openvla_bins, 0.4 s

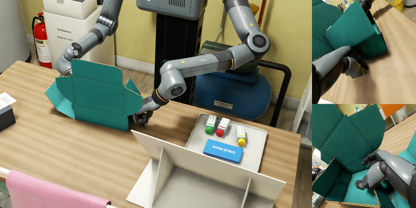R -230 -17 1477, 89 45 -9, -40 65 -65, 36, tips 20 11 124, 27 83 125, 6 43 73, -13 41 65. L -50 70 1457, -4 78 62, 100 3 2, 0, tips 13 -43 123, 24 -49 124, 6 -43 69, -13 -41 61. Base. Camera 1001, 3 -77 -64

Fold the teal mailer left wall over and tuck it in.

128 131 130 128 128 128 93 128 128 128 128 128 128 128 128 128 128 128 128 131 113 115 128 129 127 0 128 124 127 127 133 126 128 128 125 128 128 125 128 128 128
